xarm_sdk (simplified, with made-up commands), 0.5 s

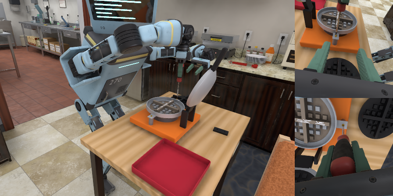R 464 87 241, 3 2 -100, -36 93 1, 29. L 456 261 213, -8 -92 -39, -100 9 -1, 50. Base. Camera 877 -756 520, -54 73 -42, 79 61 5
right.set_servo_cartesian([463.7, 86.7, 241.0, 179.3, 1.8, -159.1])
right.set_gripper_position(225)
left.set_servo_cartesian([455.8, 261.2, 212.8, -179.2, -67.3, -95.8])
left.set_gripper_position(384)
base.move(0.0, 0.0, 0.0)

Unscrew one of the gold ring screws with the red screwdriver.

right.set_servo_cartesian([463.9, 85.4, 241.7, 179.1, 1.6, -227.0])
right.set_gripper_position(2)
left.set_servo_cartesian([455.7, 261.3, 212.6, -179.2, -67.3, -95.8])
base.move(-0.1, 0.2, 0.0)
